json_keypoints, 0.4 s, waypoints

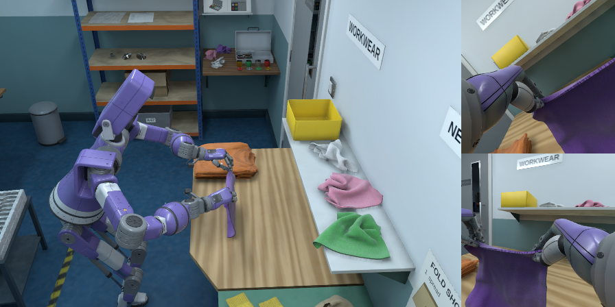R 577 -123 1010, 44 65 -62, 82 1 58, 0, tips 15 39 124, 22 49 125, 4 47 125, -13 47 122. L 580 73 1013, 58 0 -82, -82 0 -58, 0, tips 14 -39 124, 22 -53 126, 3 -53 127, -13 -47 122. Base. Camera 511 -1472 2141, 4 83 -56, 100 -4 1
{"right": {"points": [524.9, -200.6, 1084.7, 569.2, -122.8, 1004.2, 585.5, -122.7, 1015.8], "thumb": [14.6, 38.9, 124.1], "index": [22.0, 48.9, 125.2], "middle": [4.5, 47.1, 125.3], "ring": [-12.7, 47.2, 121.8]}, "left": {"points": [510.7, 72.9, 1110.8, 571.7, 73.4, 1007.0, 588.1, 73.4, 1018.5], "thumb": [13.9, -39.0, 124.1], "index": [21.5, -52.8, 126.3], "middle": [2.8, -53.2, 126.6], "ring": [-12.6, -47.2, 121.7]}, "base": [0.0, 0.0, 0.000]}

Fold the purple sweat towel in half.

{"right": {"points": [557.1, -200.9, 1054.2, 599.8, -123.9, 972.1, 616.3, -123.7, 983.3], "thumb": [21.4, 78.6, 101.1], "index": [17.3, 23.9, 111.5], "middle": [5.2, 34.7, 117.9]}, "left": {"points": [542.7, 74.1, 1082.2, 602.0, 74.6, 977.4, 618.5, 74.7, 988.6], "thumb": [20.5, -78.8, 100.3], "index": [17.8, -25.6, 112.0], "middle": [4.7, -38.9, 118.1], "ring": [-12.6, -47.7, 121.7]}}
